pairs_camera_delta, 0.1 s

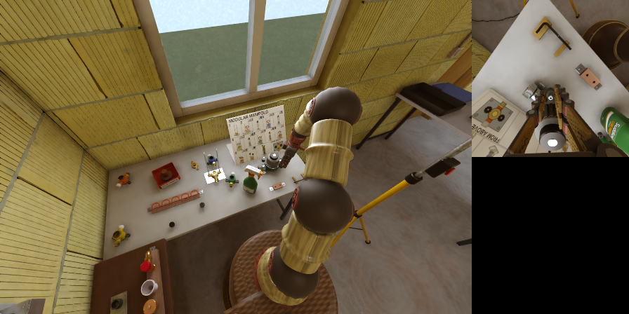R 289 36 1054, -9 59 80, -40 72 -57, 19. Base. Camera 942, 0 -61 -79

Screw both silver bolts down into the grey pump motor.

position x=+0 y=-2 z=-3 | base forward=+0 left=+0 turn_left=+0.0
